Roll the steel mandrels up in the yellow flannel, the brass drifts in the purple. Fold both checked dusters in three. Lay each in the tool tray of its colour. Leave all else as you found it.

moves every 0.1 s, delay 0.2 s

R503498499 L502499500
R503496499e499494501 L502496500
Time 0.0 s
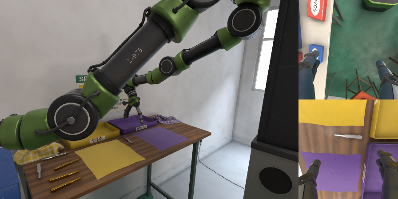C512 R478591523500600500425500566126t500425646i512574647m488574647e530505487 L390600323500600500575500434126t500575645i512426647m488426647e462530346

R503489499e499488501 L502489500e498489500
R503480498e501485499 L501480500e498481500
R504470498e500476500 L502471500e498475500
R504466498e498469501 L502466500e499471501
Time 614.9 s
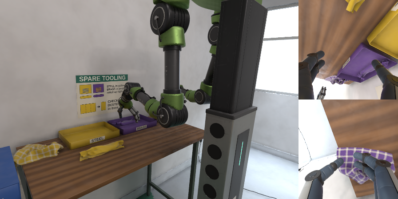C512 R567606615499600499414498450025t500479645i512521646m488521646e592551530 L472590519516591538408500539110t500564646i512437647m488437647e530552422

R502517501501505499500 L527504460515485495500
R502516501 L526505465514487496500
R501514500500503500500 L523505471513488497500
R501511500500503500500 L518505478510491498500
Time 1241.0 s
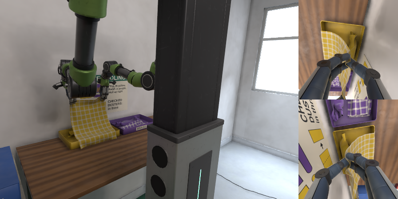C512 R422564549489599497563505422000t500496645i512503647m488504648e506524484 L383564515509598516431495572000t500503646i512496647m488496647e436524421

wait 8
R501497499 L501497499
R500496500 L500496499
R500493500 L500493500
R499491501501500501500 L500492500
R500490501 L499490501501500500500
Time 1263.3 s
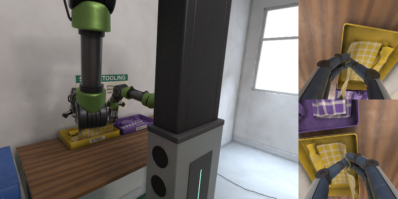C512 R441600530489599497565505424000t500496645i512503647m488504648e528547467 L404600495509598516428495570000t500503646i512496647m488497647e452547397

hold
hold
hold
hold
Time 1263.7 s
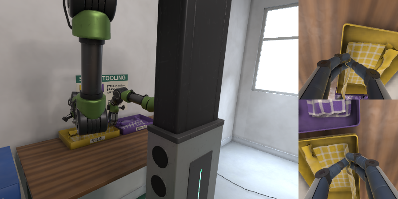C512 R441605530489599497565505424000t500496645i512503647m488504648e528551467 L404604495509598516428495570000t500503646i512496647m488497647e452552397

hold
hold
hold
hold
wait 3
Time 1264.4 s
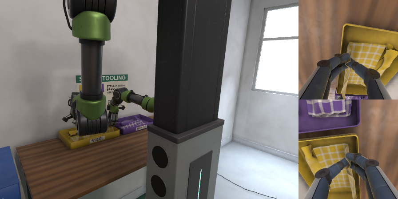C512 R441605530489599497565505424000t500496645i512503647m488504648e528551467 L404605495509598516428495570000t500503646i512496647m488497647e452552397

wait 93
R499499500499500499500 L499499501499500499500
R498499501 L498498502
R496498503498500498500 L496498504498500498500
R495498505497500497500 L495498505497500497500
R494498506496500497500 L493498507497500496500
R493498507496500497500 L493498507496500496500
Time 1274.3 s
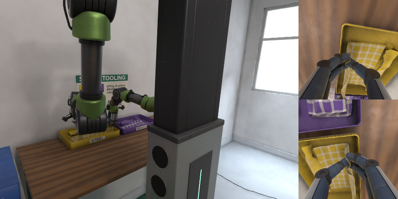C512 R440604531491599495565502424000t500496645i512503647m488504648e526551468 L403604496511598514428498570000t500503646i512496647m488497647e450551399

R493499506497500497500 L492499507497500497500
R493498506497500496500 L493498507497500497500
R494499506497500496500 L493499507497500497500
R493499507497500497500 L493499507497501497500
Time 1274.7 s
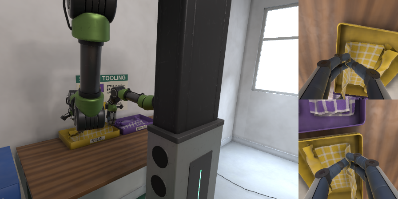C512 R438604534494599491565497424000t500496645i512503647m488504648e521549472 L400604498514598511428503570000t500503646i512496647m488497647e447550404

R493502507497500497500 L493502507496501497500
R493503507497500497500 L493503507497500497500
R494505506497500497500 L493505507497500497500
R494506507497500497500 L493506506497500497500
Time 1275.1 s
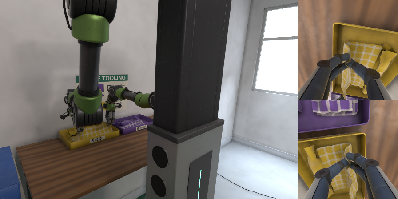C512 R435605536498599487565491424000t500496645i512503647m488503648e516547476 L398605501518598506429509570000t500503646i512496647m488497647e444548410

R494507506497500497500 L493507506497500497500
R494507505 L494507505
R496506504498501498500 L495506504498500498500
R497504503 L497504503
